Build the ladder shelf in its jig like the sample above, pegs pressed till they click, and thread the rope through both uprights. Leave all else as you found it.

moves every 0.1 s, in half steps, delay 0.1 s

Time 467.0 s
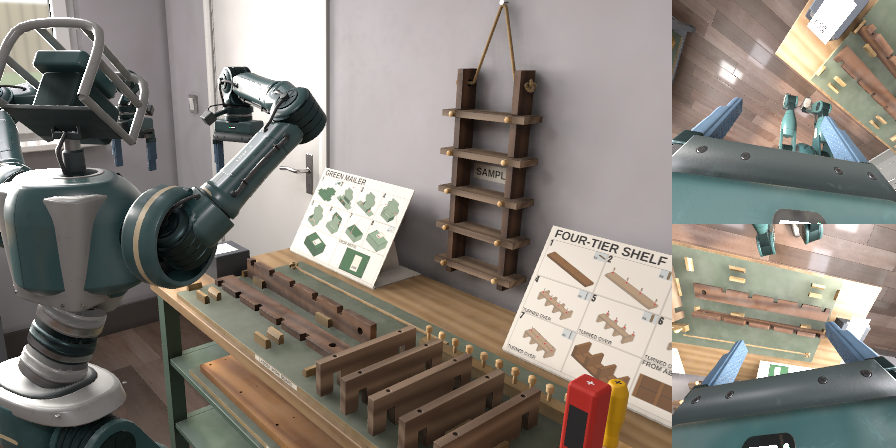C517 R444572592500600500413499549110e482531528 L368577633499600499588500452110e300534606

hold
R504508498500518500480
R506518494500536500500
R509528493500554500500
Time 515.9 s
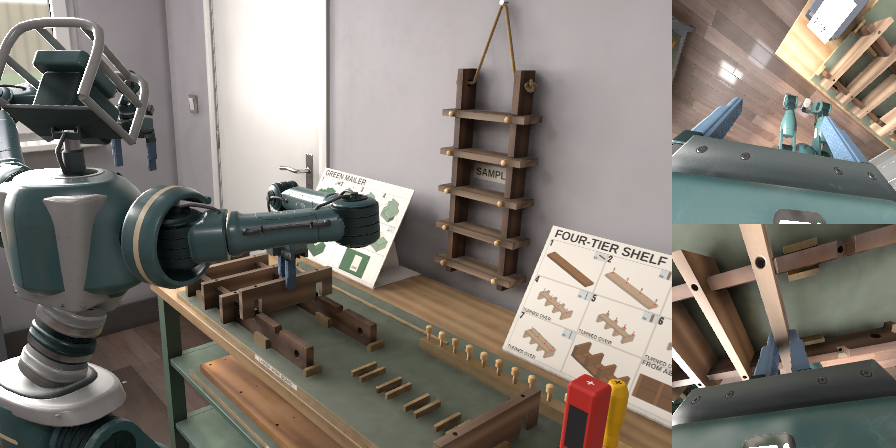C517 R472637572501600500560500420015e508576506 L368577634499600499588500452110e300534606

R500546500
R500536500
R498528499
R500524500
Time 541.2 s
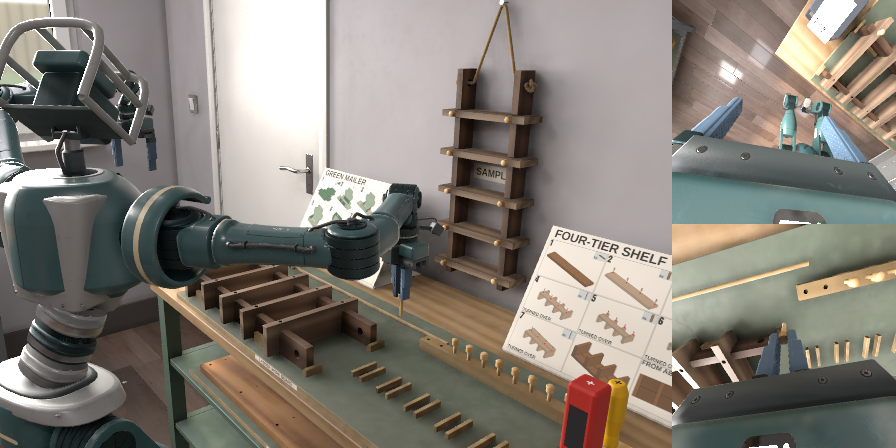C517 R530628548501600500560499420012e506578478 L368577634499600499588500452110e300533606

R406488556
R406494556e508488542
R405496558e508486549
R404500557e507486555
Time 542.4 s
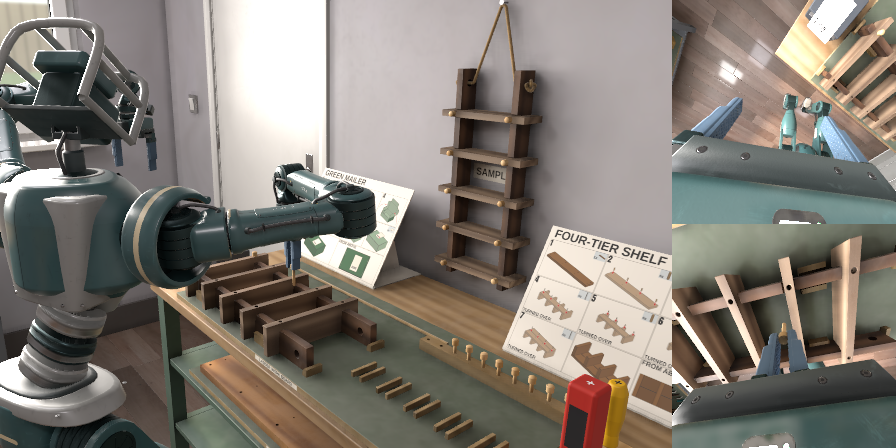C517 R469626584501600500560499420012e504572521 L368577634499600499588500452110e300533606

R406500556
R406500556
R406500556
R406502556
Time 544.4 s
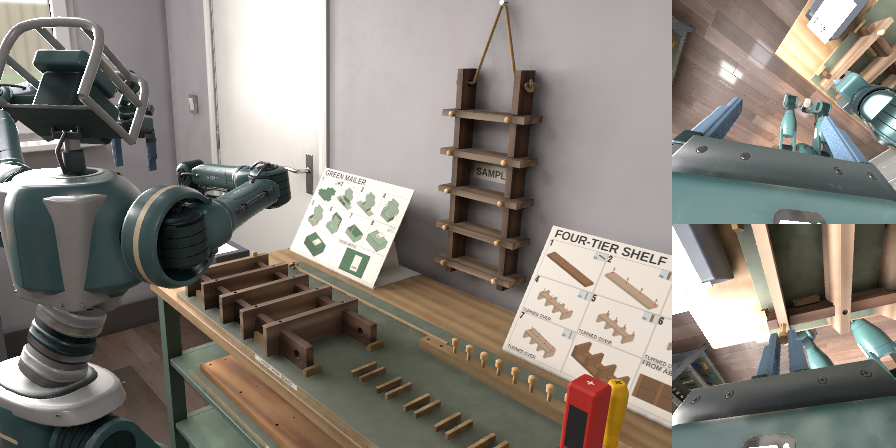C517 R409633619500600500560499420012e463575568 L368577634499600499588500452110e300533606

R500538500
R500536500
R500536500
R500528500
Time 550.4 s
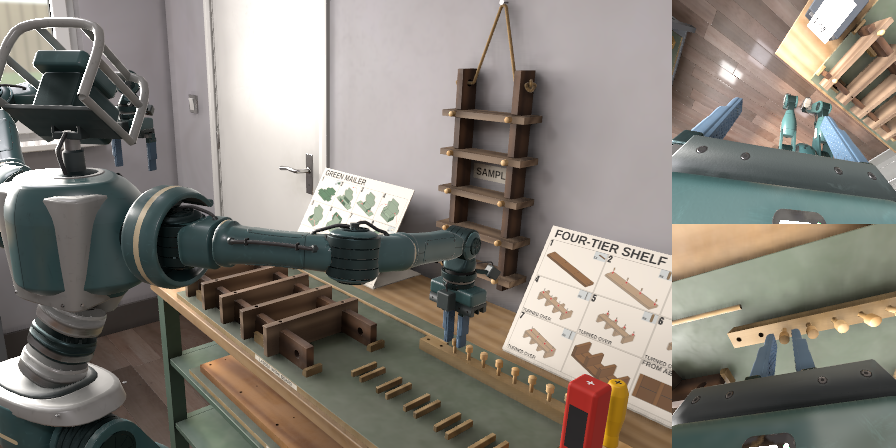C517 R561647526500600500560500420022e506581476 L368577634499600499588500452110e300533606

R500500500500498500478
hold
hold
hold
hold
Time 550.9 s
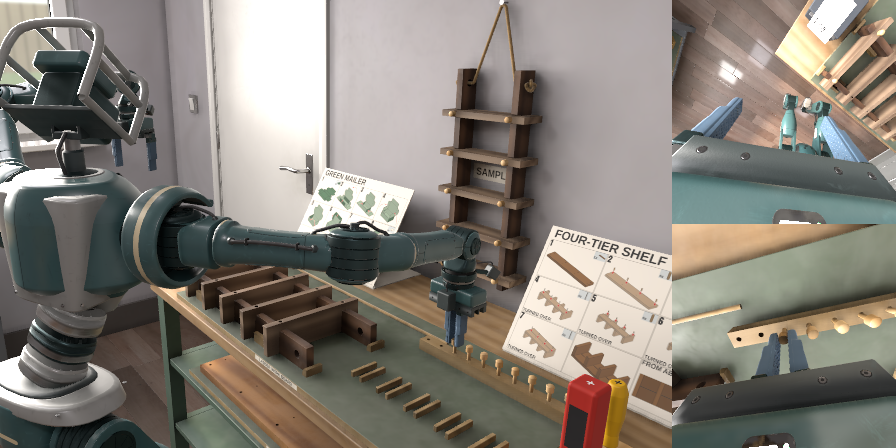C517 R561647526500600500561500421012e506581476 L368577634499600499588500452110e300533606

hold
R500474500
R497448501
R489440510
R478448522
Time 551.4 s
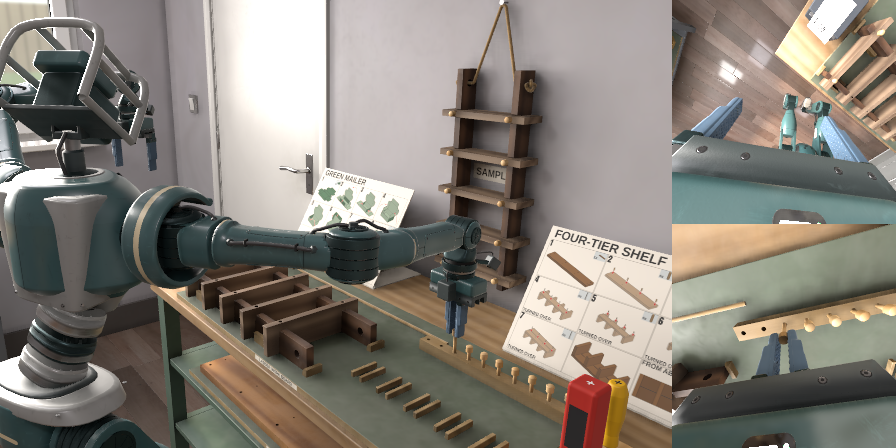C517 R560638526500600501561500421012e505580475 L368577634499600499588500452110e300533606

R460462541
R440474558
R426478570498502499500
R420476576
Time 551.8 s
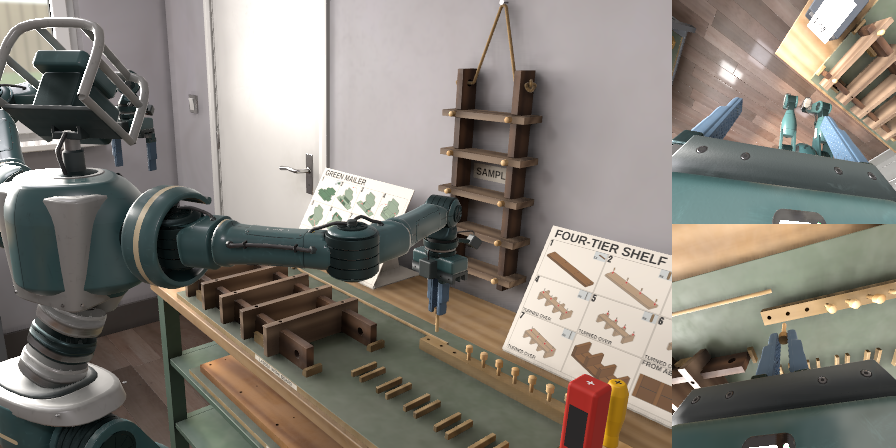C517 R549632537501600500560499420012e505579476 L368577634499600499588500452110e300533606

R418476580
R418478580e508488537
R418480580e509482545
R418484580
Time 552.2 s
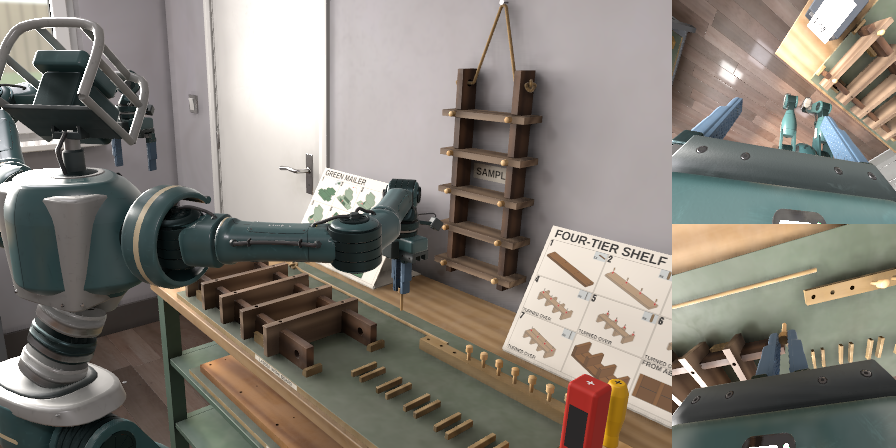C517 R531627554501600499560499420012e507576484 L368577634499600499588500452110e300533606

R417490581
R417496581
R417500581
R417500581
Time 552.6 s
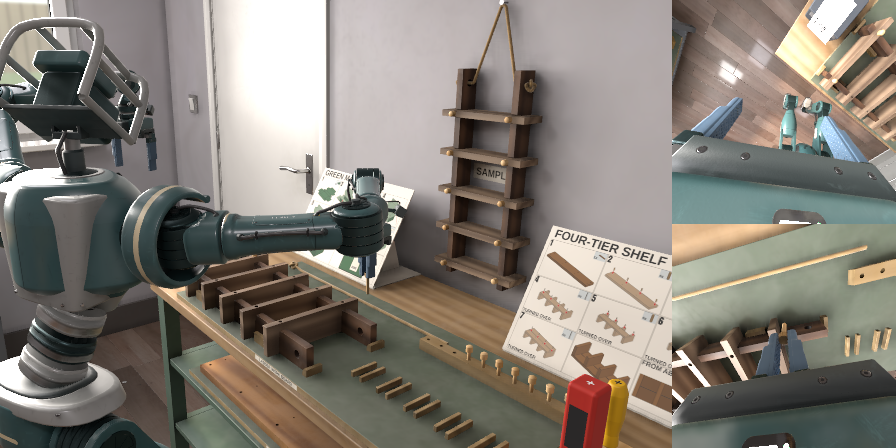C517 R514625571501600499560499420012e508574497 L368577634499600499588500452110e300533606

R417500581e494486580
R417502581
R417500581
R417500581
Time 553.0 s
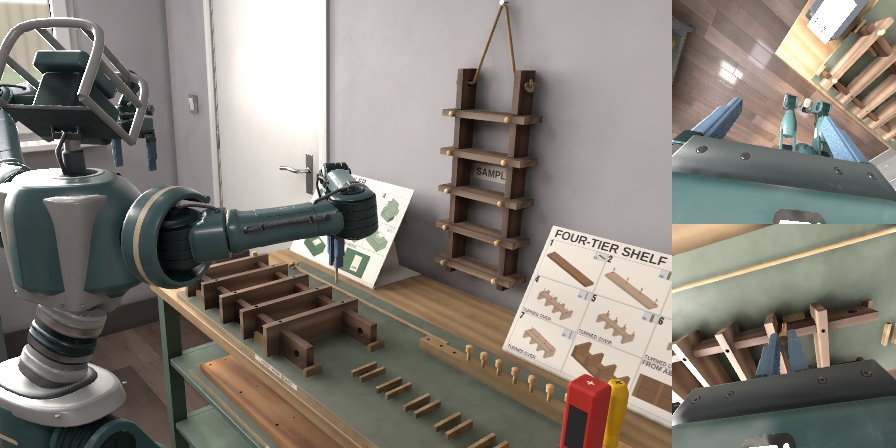C517 R496626589501600499560499420012e506572515 L368577634499600499588500452110e300533606

R418500580
R417500581
R417502581
R417502581e451492587
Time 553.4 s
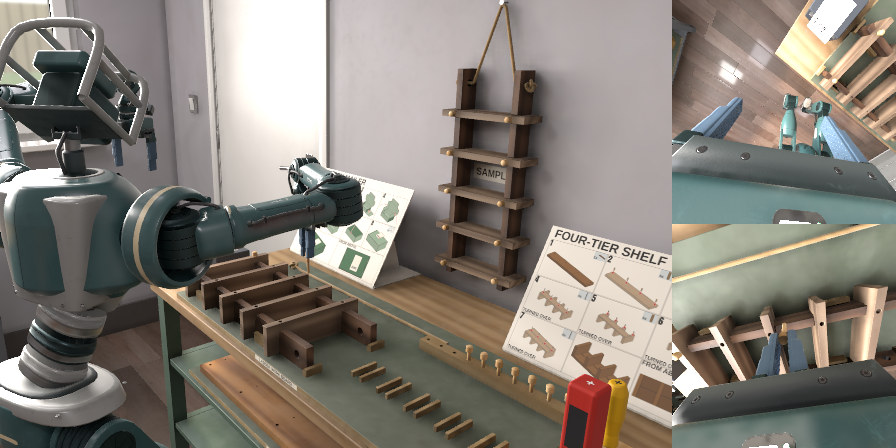C517 R478626606501600499560499420012e498572534 L368577634499600499588500452110e300533606

R420502581502500501500
R421502579
R434506565
R452508546
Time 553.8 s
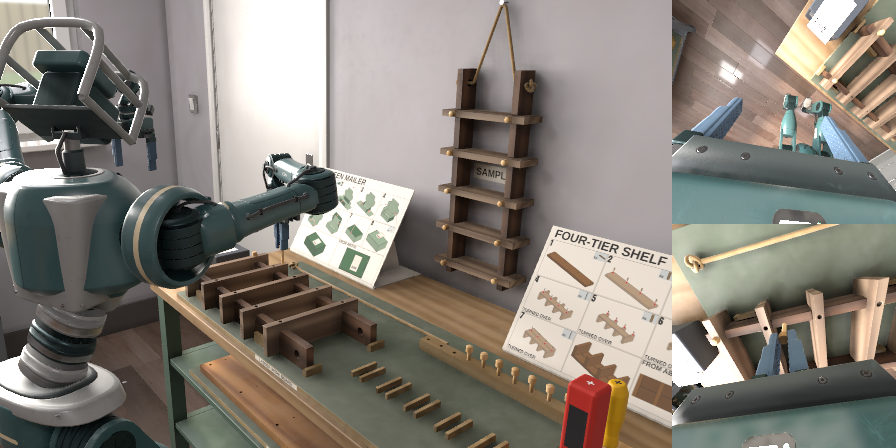C517 R461626622500600499560499420012e486571551 L368577634499600499588500452110e300533606

R476506525
hold
R500500500
hold
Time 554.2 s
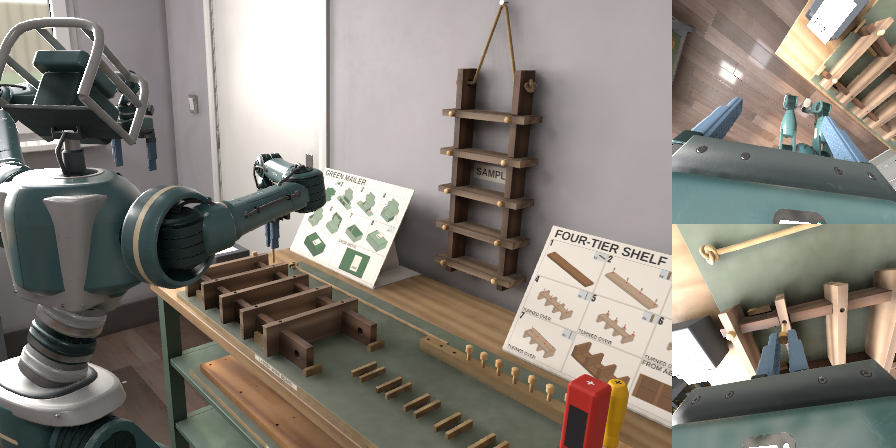C517 R458627625500600500560500420012e483572554 L368577634499600499588500452110e300533606

R501502498
R501510498
R501522498
R501534498
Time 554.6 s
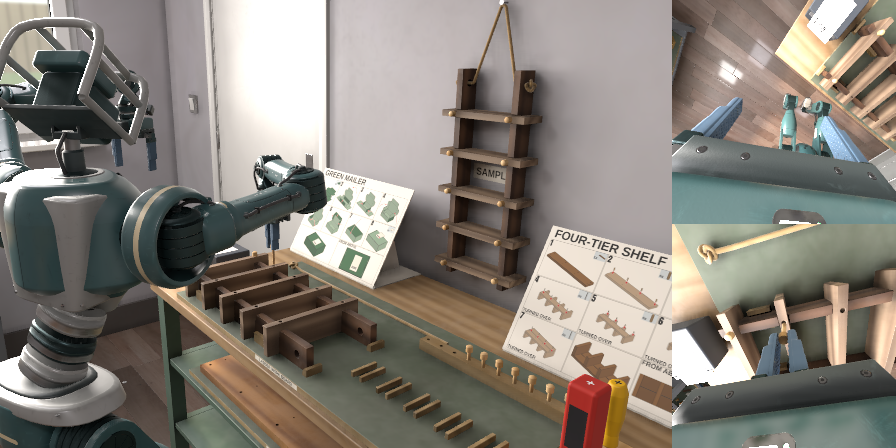C517 R458629625500600500560500420012e483573554 L368577634499600499588500452110e300533606

R501540498
R501542498
R500540500
R500540500
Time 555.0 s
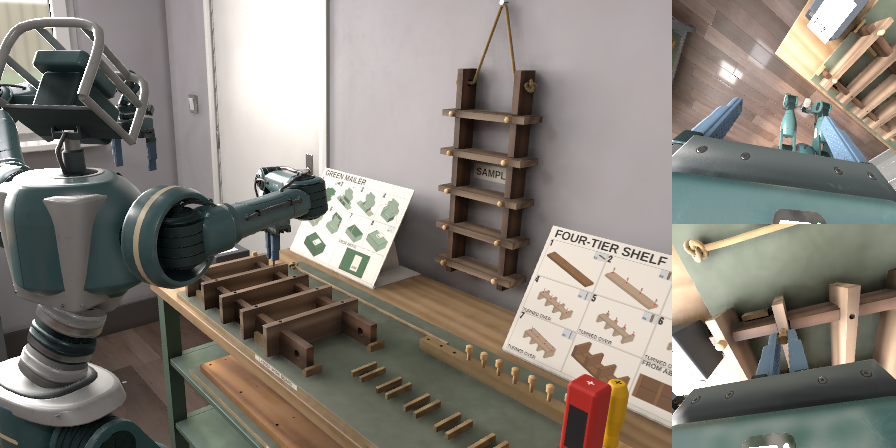C517 R458637625500600500560500420012e484577554 L368577634499600499588500452110e300533606

R500538500500500500500
R501530498
hold
hold
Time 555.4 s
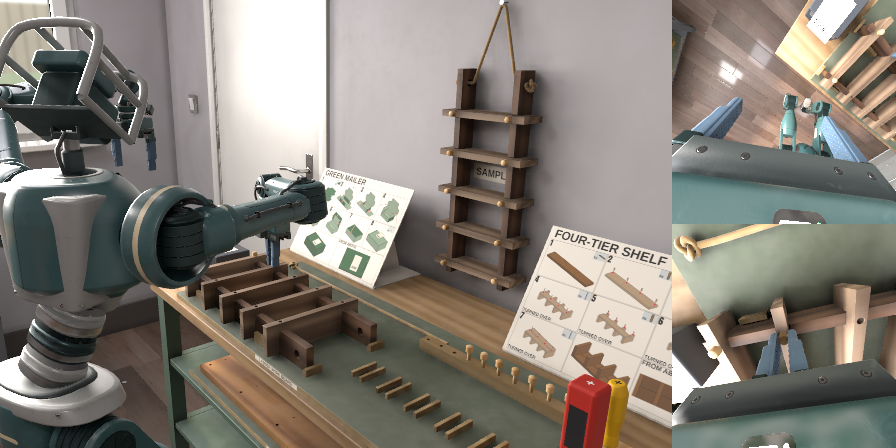C517 R458640625500600501560501420012e484578554 L368577633499600499588500452110e300533606

R500510500498500499516
R500504500500500500500
R500502500
hold
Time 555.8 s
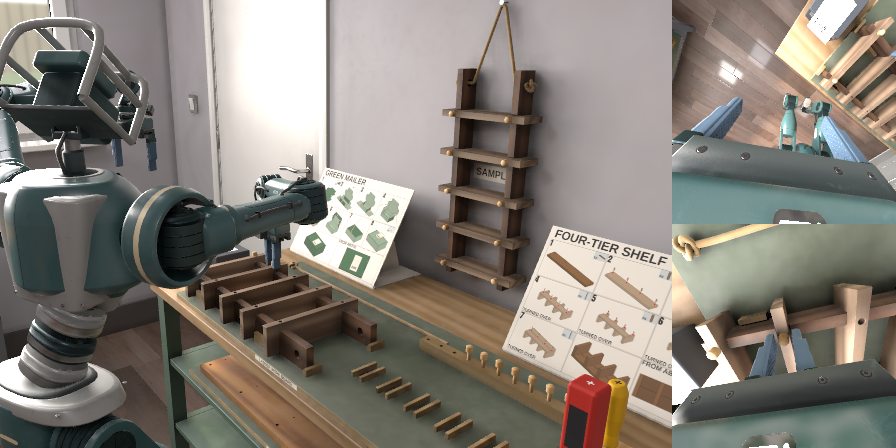C517 R458641625500600501560500420028e484579554 L368577634499600499588500452110e300533606

R500494500
R500488500
R501474498
R506462494
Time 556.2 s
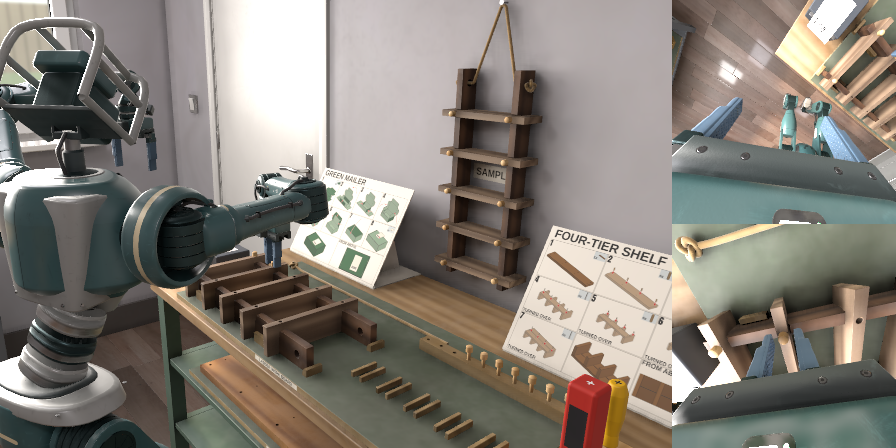C517 R458638624500600501560501420028e484577554 L368577634499600499588500452110e300533606

R520468482
R534482466
R552494447
R565500434
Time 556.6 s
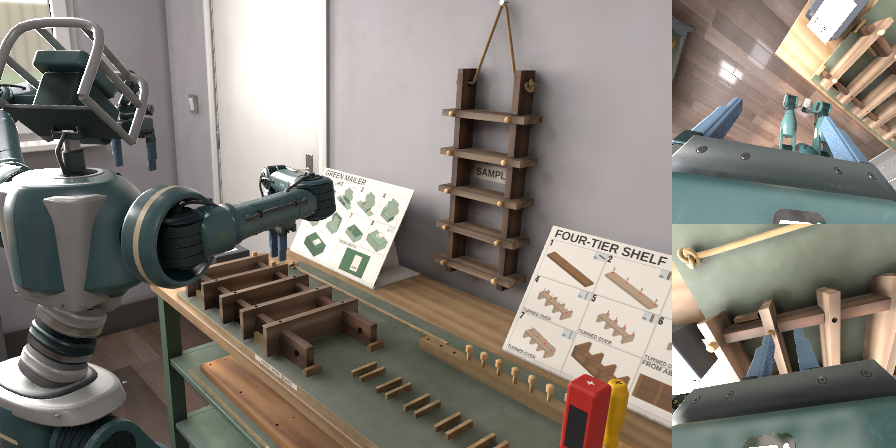C517 R465633618500600501560501420028e491575547 L368577634499600499588500452110e300533606

R574502425
R578502423
R577504420
R577504420e535494416
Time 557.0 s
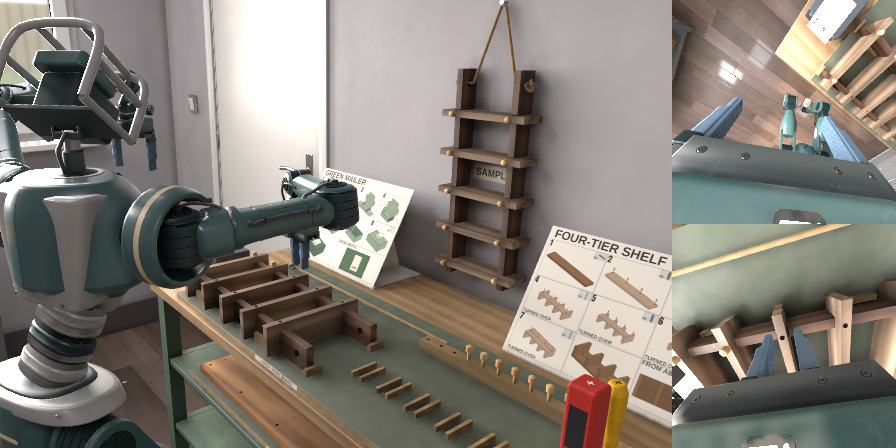C517 R481634601500600502560501420028e502575529 L368577634499600499588500452110e300533606

R576504422497500501500e529498415
R576502422e523500418
R576504422
R578502423
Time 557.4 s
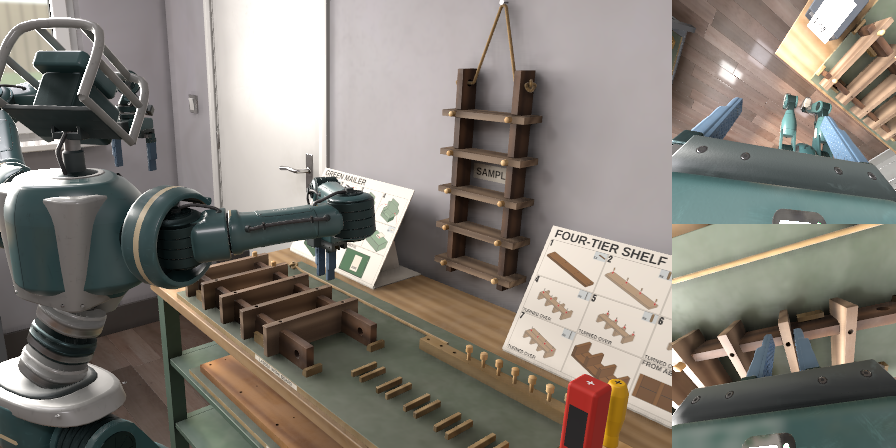C517 R498635585500600501560501420028e507575510 L368577634499600499588500452110e300534606

R578504423
R576504422
R576504422
R579502421
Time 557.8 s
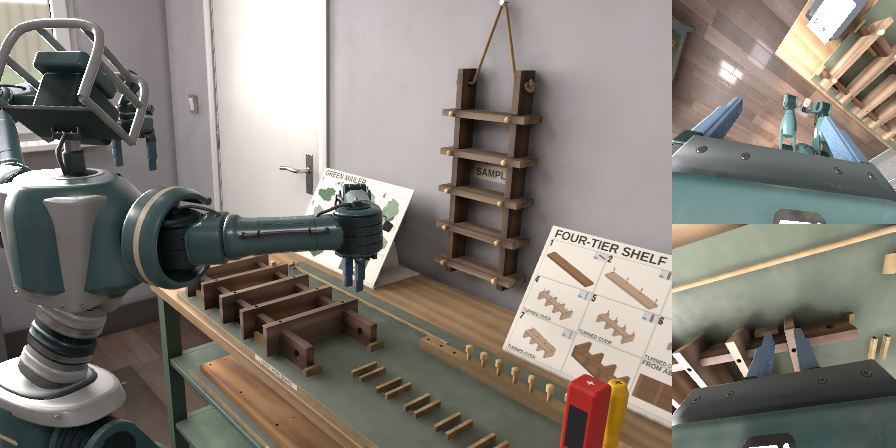C517 R515635568500600501560500420028e508577493 L368577634499600499588500452110e300534606

R578502423
R576504422
R576504422
R578502423
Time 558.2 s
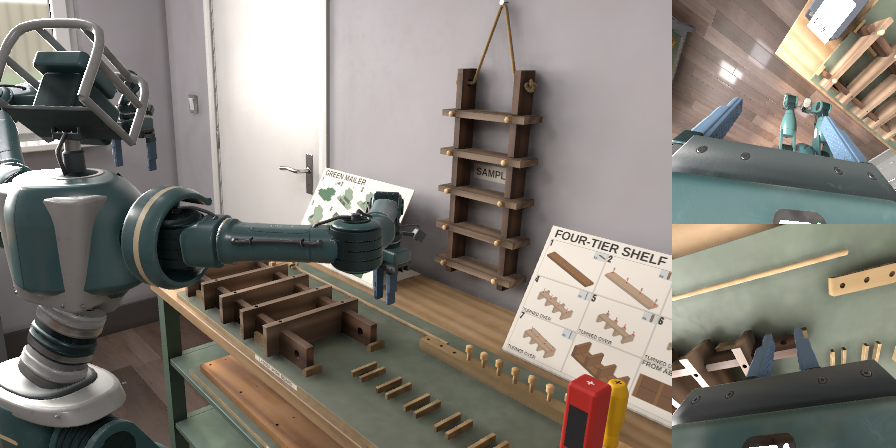C517 R531636552500600501560500420028e507579481 L368577634499600499588500452110e300534606

R578502423
R579504421
R579504421
R578504423
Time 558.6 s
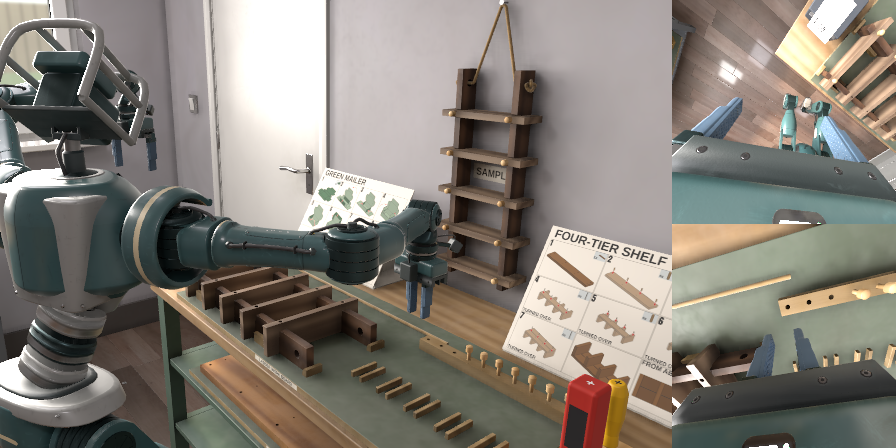C517 R548637535500600501560501420028e505580474 L368577634499600499588500452110e300534606

R579508426
R576512431
R563514444498500499500e505496512
R547512463e504496516
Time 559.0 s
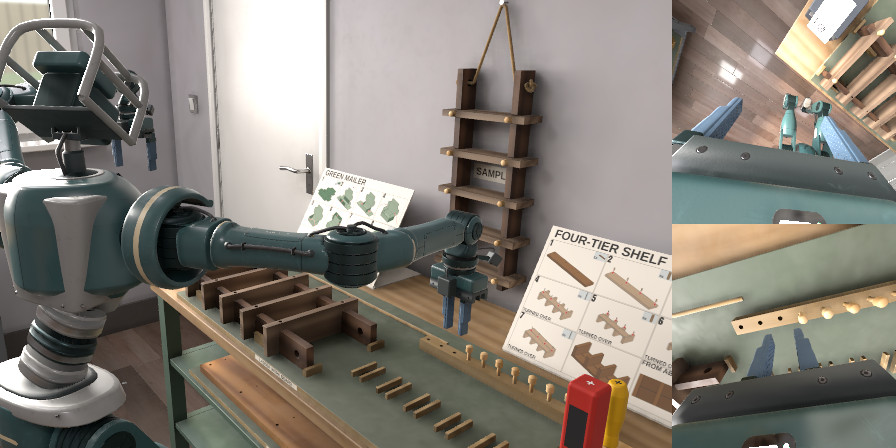C517 R563639520500600500560500420028e505580474 L368577634499600499588500452110e300533606

R526508483e503498511
R509504493e501502503
Re500500500
hold
hold
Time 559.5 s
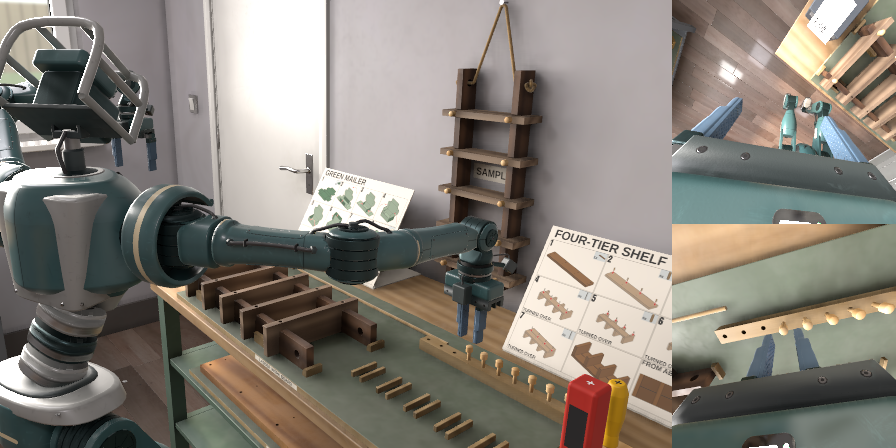C517 R567640518500600500560500420028e505580475 L368577634499600499588500452110e299533606

hold
R499502502
hold
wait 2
R500514500500500500494
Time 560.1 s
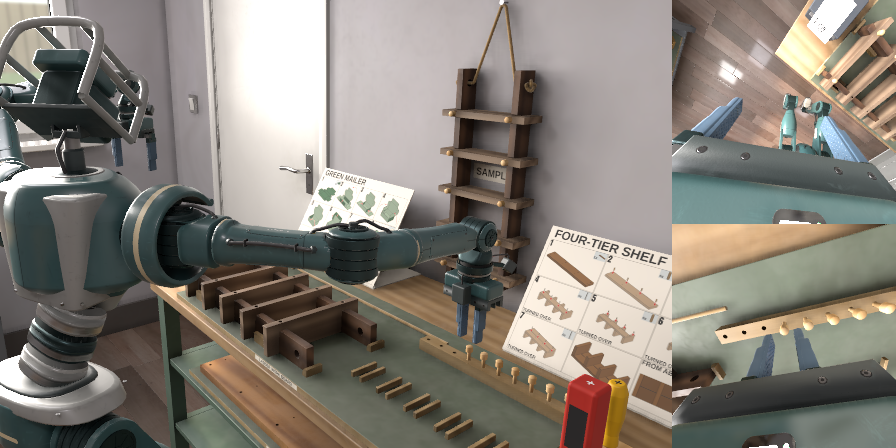C517 R567640518500600500560500420028e505580475 L368577634499600499588500452110e299533606

R500528500
R500532500
R500528500
R500516500
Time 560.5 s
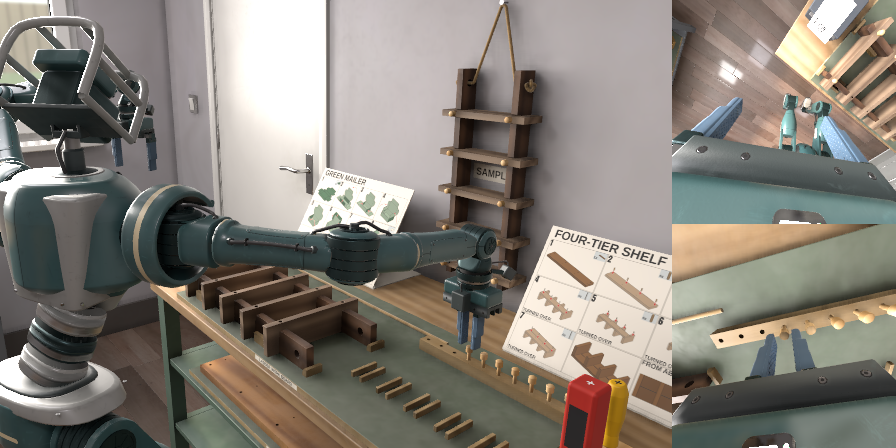C517 R567645518500600500560500420022e506581476 L368577634499600499588500452110e299533606

hold
R500500500
R500500500500500500478
hold
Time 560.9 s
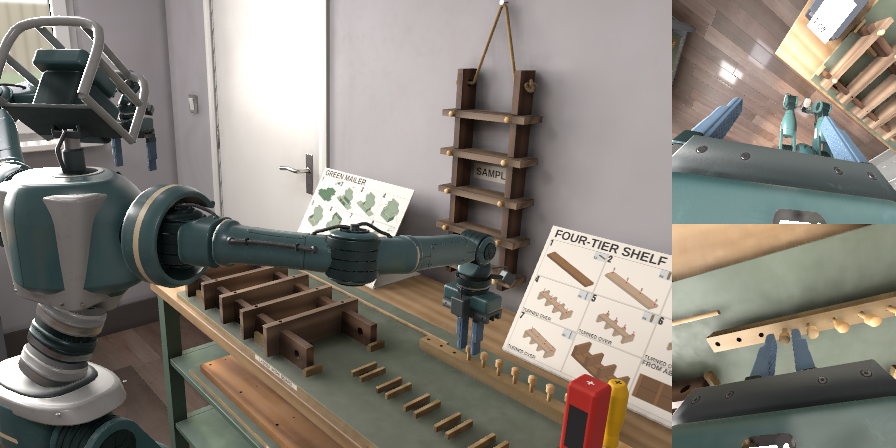C517 R567647518500600500560500420019e506581476 L368577634499600499588500452110e299533606

hold
hold
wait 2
R500474500
R499450502
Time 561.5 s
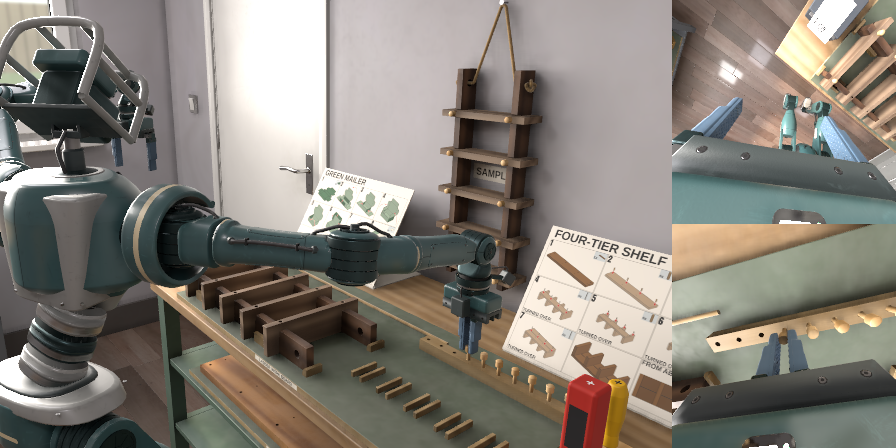C517 R567646518500600500560500420012e505581476 L368577634499600499588500452110e299533606

R489442507
R476450514
R453464525
R431476538
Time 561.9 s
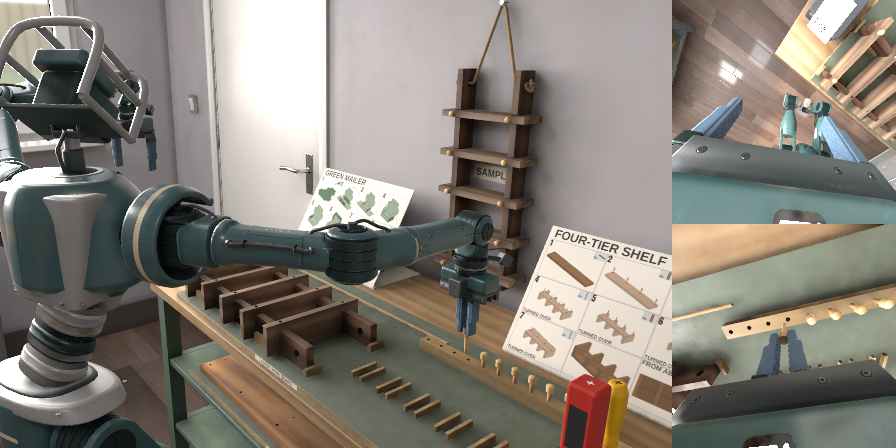C517 R563635520500600500560500420012e504580472 L368577634499600499588500452110e300533606

R415480550
R407480555502498501500
R402480556
R401480558
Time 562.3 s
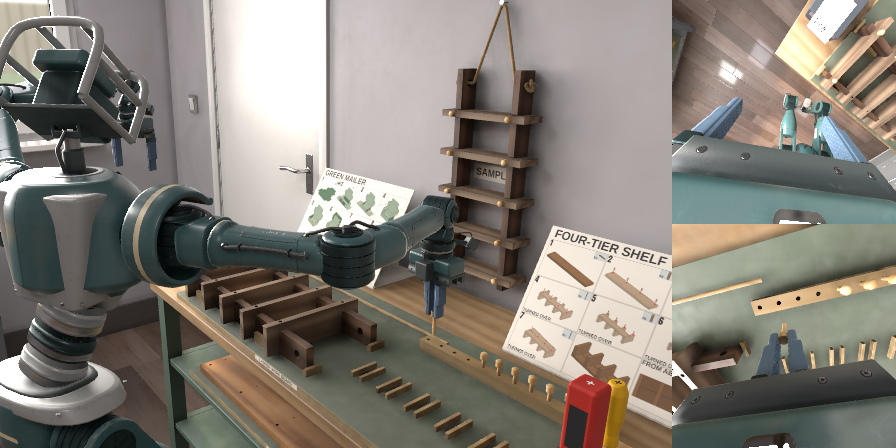C517 R545631531501600500561500421012e503579468 L368577634499600499588500452110e300533606

R402482556
R402482556
R401484558
R401488558e511488532 Le501500498
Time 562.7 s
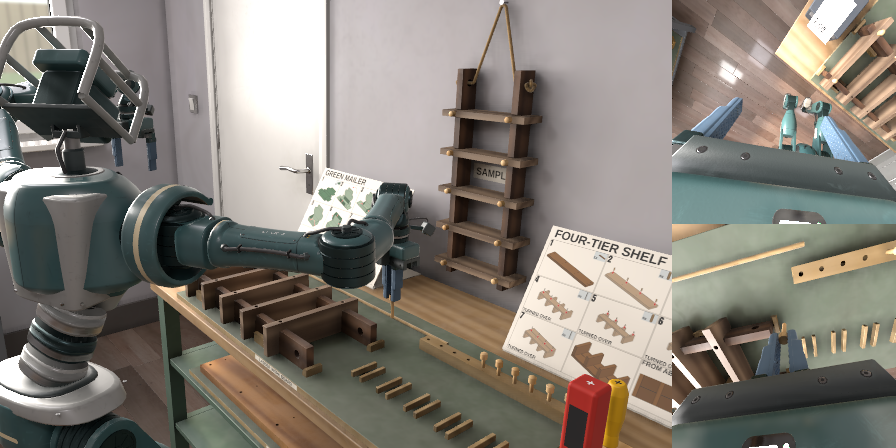C517 R524626542501600500561500421012e504579471 L368577634499600499588500452110e300533606

R401494558
R402496556
R400502555
R401502558
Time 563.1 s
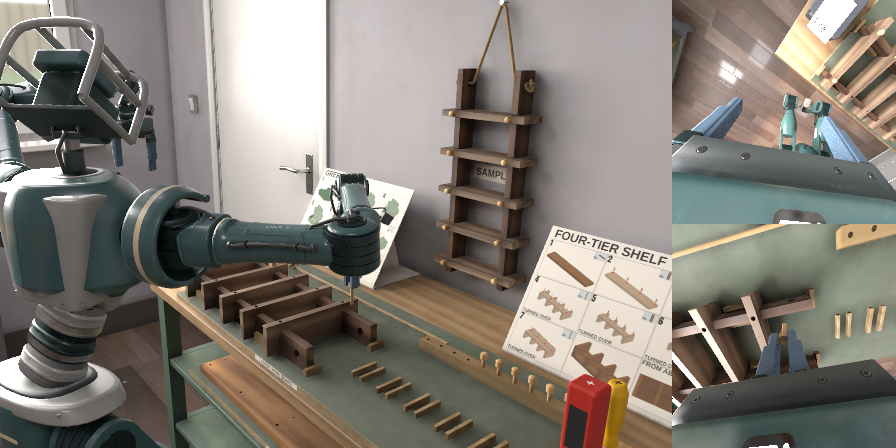C517 R503625554501600500561500421012e507577481 L368577634499600499588500452110e300533606

R401500558e510484578
R401500558e506478585
R402500556
R404500557
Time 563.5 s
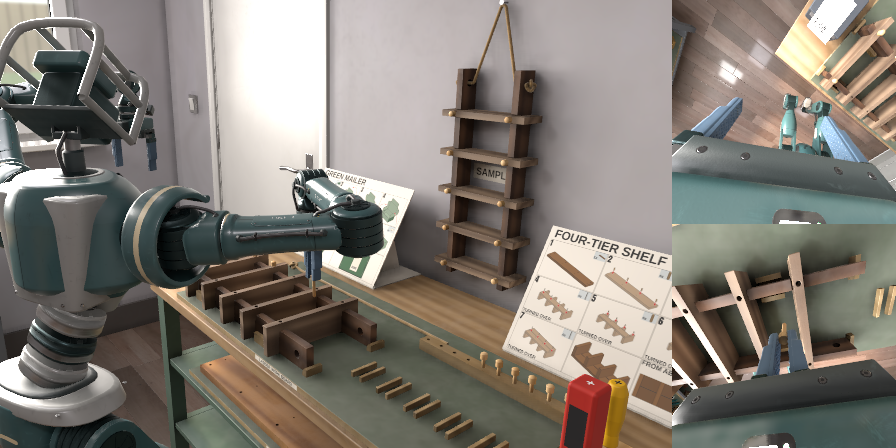C517 R482625567501600500561500421012e508573499 L368577634499600499588500452110e300533606

R404500557
R402500556
R402500556e471482604
R401500558
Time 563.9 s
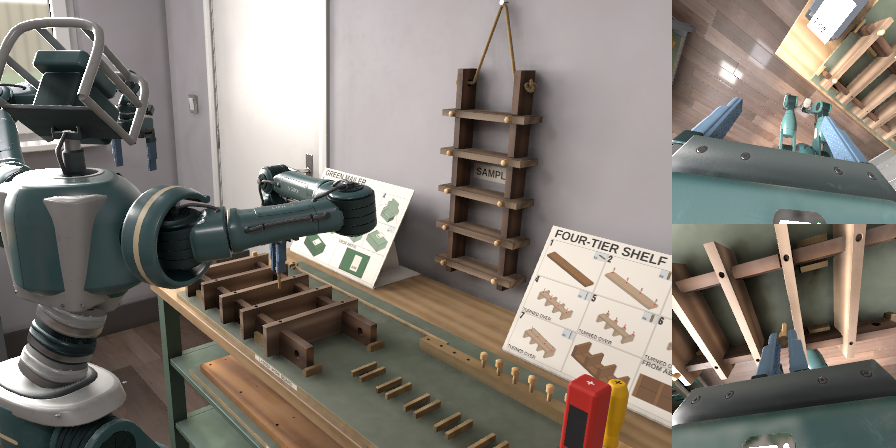C517 R461625579500600500561500421012e504570521 L368577634499600499588500452110e300533606

R403500559
R402502556
R402504556500500500500
R406504554
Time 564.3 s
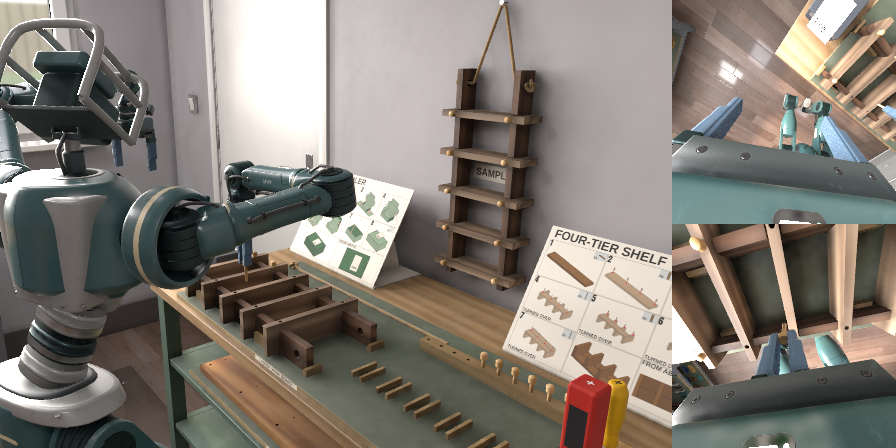C517 R440626591500600500561500421012e493568542 L368577634499600499588500452110e300533606

R423506545
R444508532
R471506518
hold
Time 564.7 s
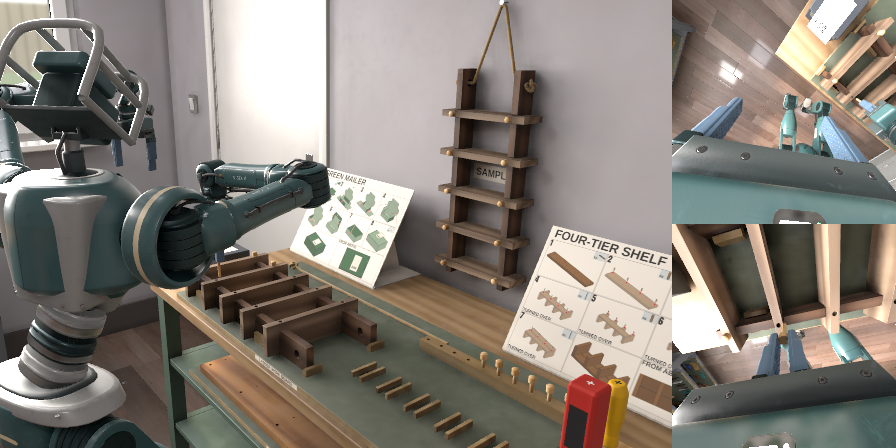C517 R425627599501600500561499421012e483569553 L368577634499600499588500452110e300533606

hold
hold
hold
R500510500
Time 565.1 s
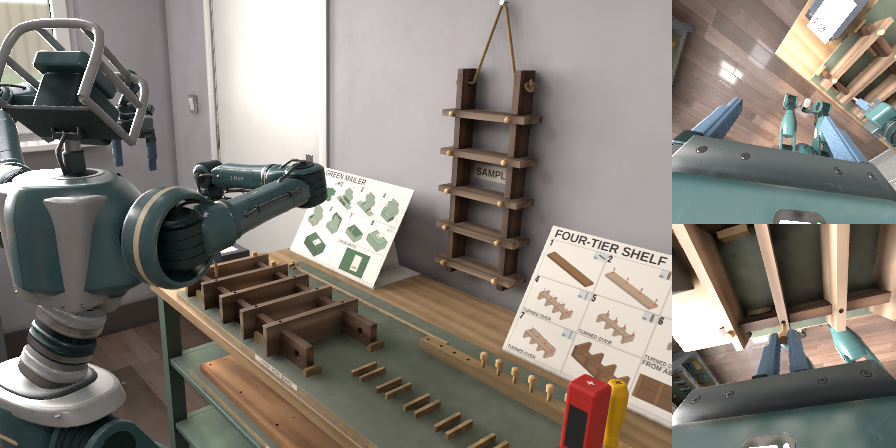C517 R424627599500600500561500421012e483569553 L368577634499600499588500452110e300533606

R500522500500502500500
R500534500
R500540500
R500542500
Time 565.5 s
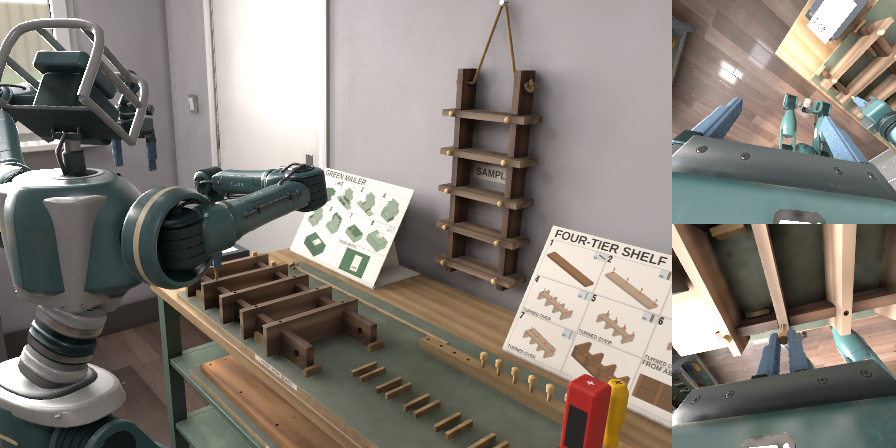C517 R424633599500600500560500420012e483572554 L368577634499600499588500452110e300533606

R498540499
R500538500
R500538500
R500530500
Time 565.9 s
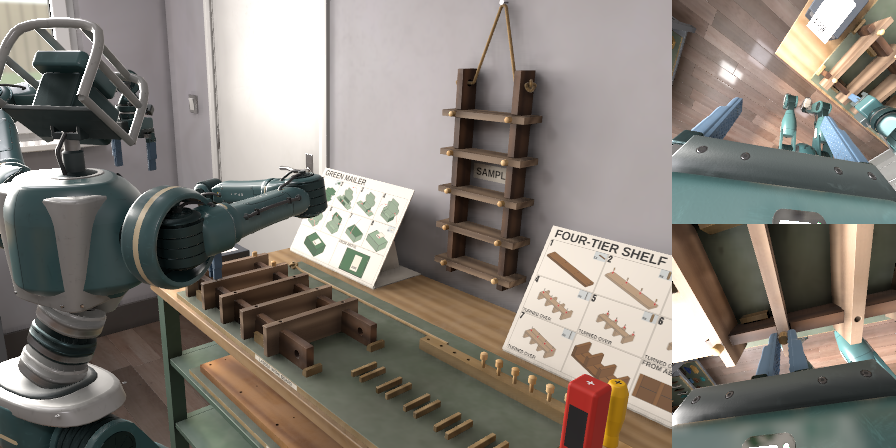C517 R424640599501600500560500420012e483575554 L368577633499600499588500452110e300533606

hold
hold
R500510500500500500516
R500504500
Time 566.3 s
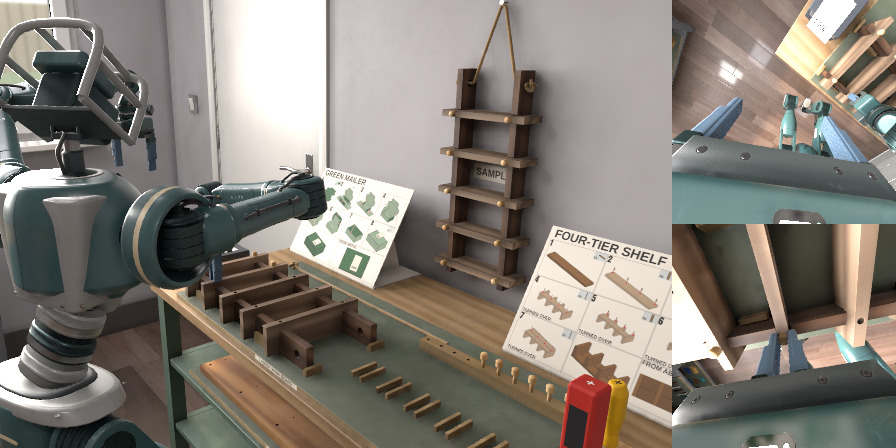C517 R424640599501600501560500420017e483576554 L368577633499600499588500452110e300533606

R500502500
hold
R500494500
R502490501
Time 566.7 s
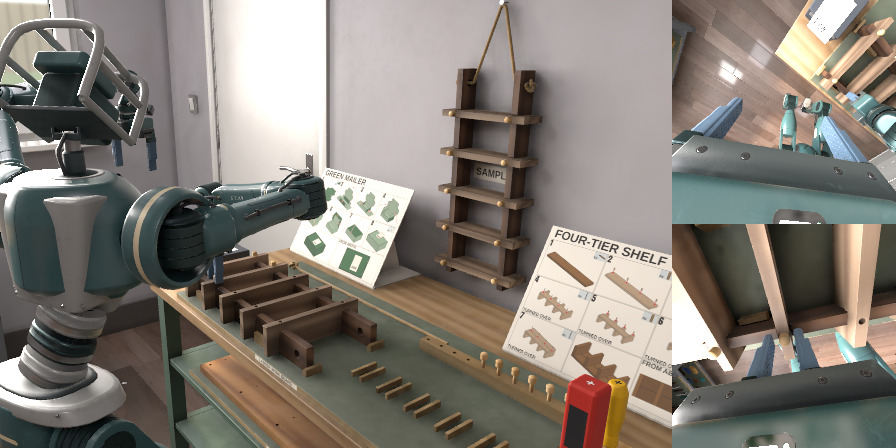C517 R424641599501600500560500420028e483576554 L368577634499600499588500452110e300533606

R504474500e503478495
R509460496
R525466485
R544482473
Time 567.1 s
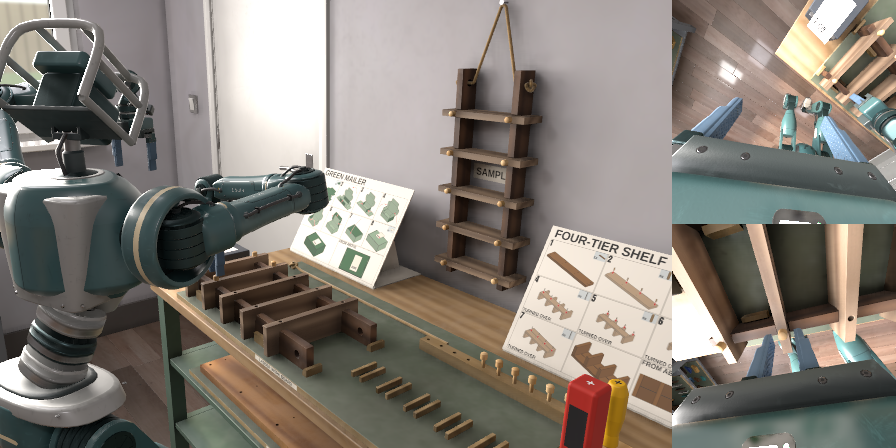C517 R427634598501600501560500420028e485572552 L368577634499600499588500452110e300533606

R568496459
R586500449
R595502442
R597504441
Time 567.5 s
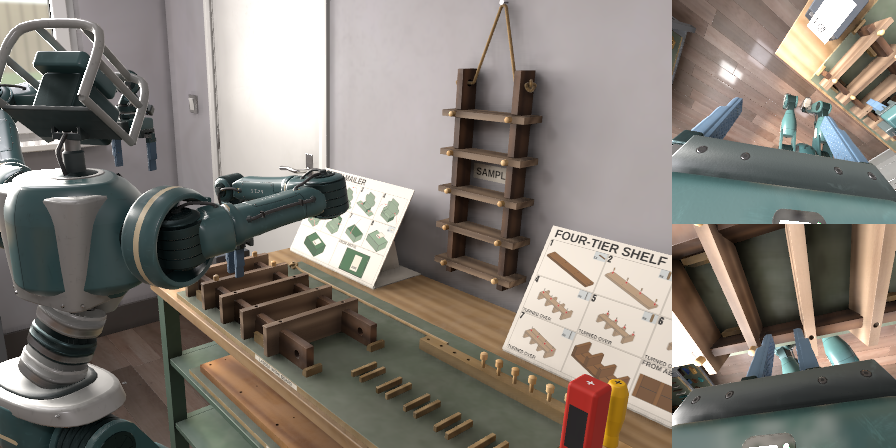C517 R444634588501600501560500420028e497572536 L368577634499600499588500452110e300533606

R600504441
R600504441
R597502441e530506394
R597502441e521504394 Le500504504
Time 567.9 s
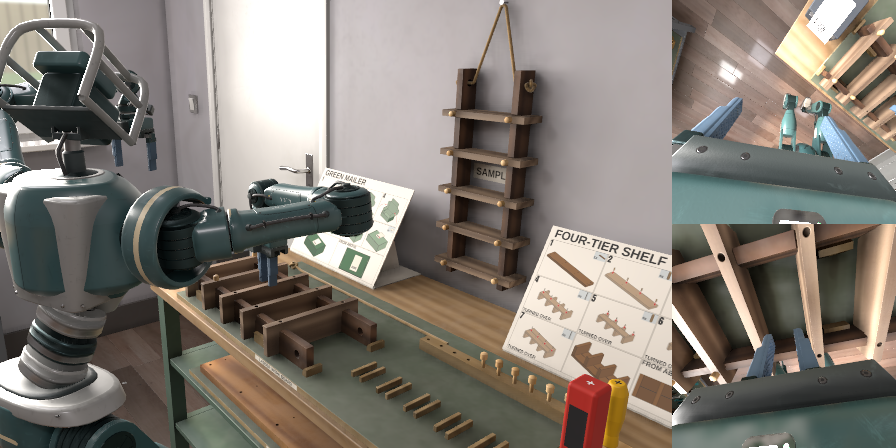C517 R465634576501600501560500420028e507574513 L368577634499600499588500452110e300533606

R599504442e512508398
R599504442e505510396
R599502442
R597502441
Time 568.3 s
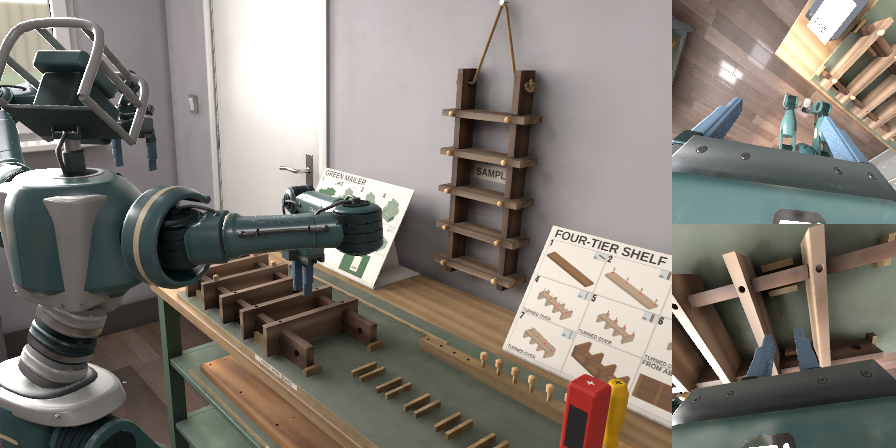C517 R486635563501600501560500420028e508576491 L368577634499600499588500452110e300534606

R599502442
R600502441
R600504441
R599504442
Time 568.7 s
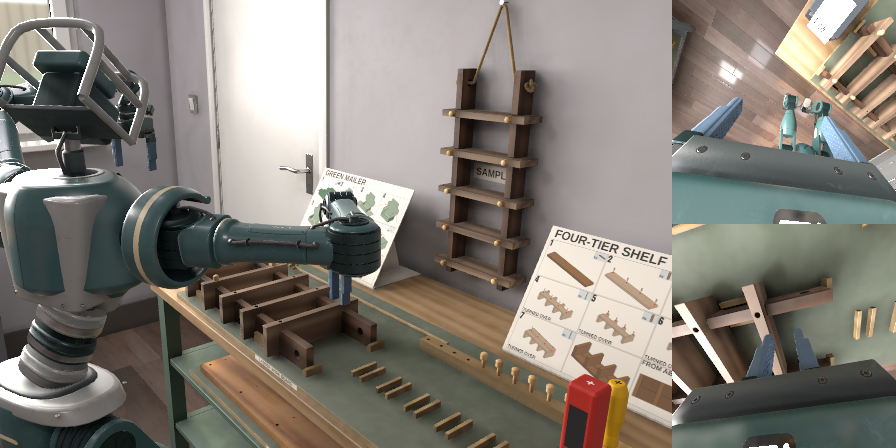C517 R507635551501600501560500420028e505579475 L368577634499600499588500452110e300534606

R599502442
R599502442
R599502442500500500500
R599504442
